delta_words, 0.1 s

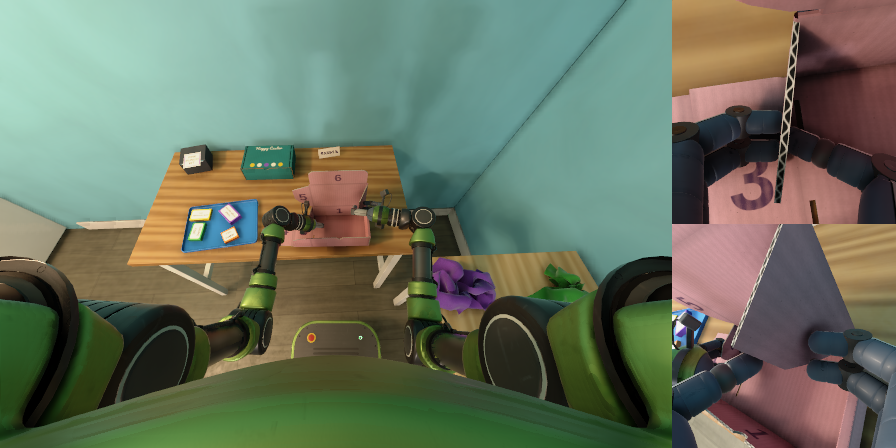R 83 698 467, -58 51 64, 81 42 40, 31, tips 0 -24 130, 12 25 130, -12 24 130. L -107 841 476, 11 87 49, 97 1 -23, 0, tips 0 7 125, 12 -8 128, -12 -8 127. Base. Head 0 61. Camera 848, 0 87 49, 100 0 0

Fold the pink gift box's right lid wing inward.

R left 24 away 19 tipaway 4 cw 1 tipleft 9 close 6t500503499i500496499m500499500 L right 1 down 8 tipaway 0t500495498i500505498m500504500 E499500
